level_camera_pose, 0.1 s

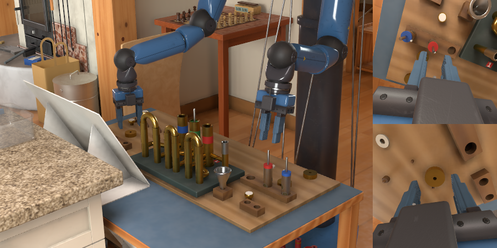R -215 770 1954, 0 100 0, -95 0 -33, 56. L 206 660 1543, -15 97 -19, -79 0 61, 28. Base. Camera 829, -1 37 93, 100 3 0
R446692739500600500405500467056 L552665636485597481421500561028 B500500500

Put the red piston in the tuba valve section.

L552666635485597481421500561028
